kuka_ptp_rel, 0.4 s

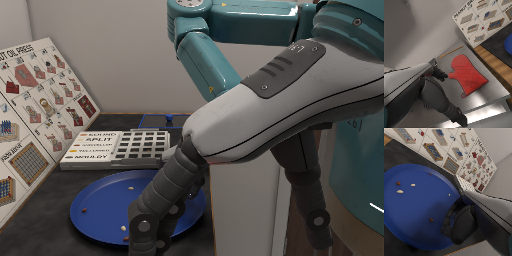R joints 106 21 -121 124 62 -99 155, 419 -156 29, 3 -4 -100, 66 -75 5, 0, tips 18 37 106, 19 54 108, 6 44 67. L joints 78 56 -41 132 66 -106 60, 446 244 237, 0 0 -100, -100 0 0, 96, tips 15 12 123, 21 -106 124, 4 -106 125. Torso joints 280. Base. Camera 517 422 391, -20 -92 -35, -98 21 0

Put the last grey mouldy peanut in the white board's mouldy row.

R: PTP_REL {A1 1.09, A2 1.29, A3 0.16, A4 0.84, A5 0.07, A6 0.21, A7 -1.28}
R: SET_middle({middle_x 0.1, middle_y 1.1, middle_z -1.7})
